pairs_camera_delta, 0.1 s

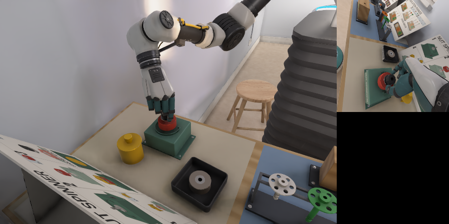R -7 1 597, 6 78 62, 35 57 -74, 23, tips 15 20 124, 15 73 125, 6 44 74, -10 40 66, -22 39 60. Base. Camera 486, -8 -79 -61

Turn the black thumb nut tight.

position x=+0 y=+0 z=-1 rotation rx=-1.9 ry=-19.7 rz=-16.1 grip=-1 thumb thumb_x=+0 thumb_y=+0 thumb_z=+0 index index_x=+0 index_y=+0 index_z=+0 middle middle_x=+0 middle_y=+0 middle_z=+0 ring ring_x=+0 ring_y=+0 ring_z=+0 little little_x=+0 little_y=+0 little_z=+0 | base forward=+0 left=+0 turn_left=+0.0
